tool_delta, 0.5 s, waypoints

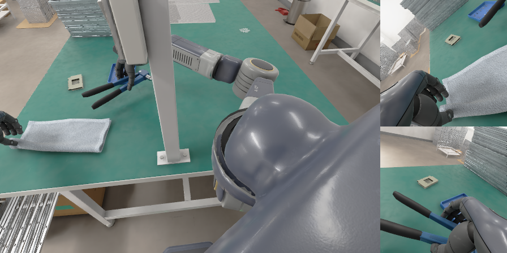R -245 433 585, -31 94 -17, -66 -9 74, 51, tips 16 14 124, 21 80 125, 4 79 125, -13 79 121, -28 85 110. L -535 460 346, -3 99 12, 23 13 -97, 24, tips 15 -27 124, 21 -66 125, 4 -66 125, -12 -67 122, -28 -69 110. Camera 506, 0 76 65, 100 0 0

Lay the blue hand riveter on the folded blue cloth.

R592507535499500500486t502531492i500483497m500491498r500496499l500500500 L480514429491500493499t500500500i500501500m500500500r500501500l500500500
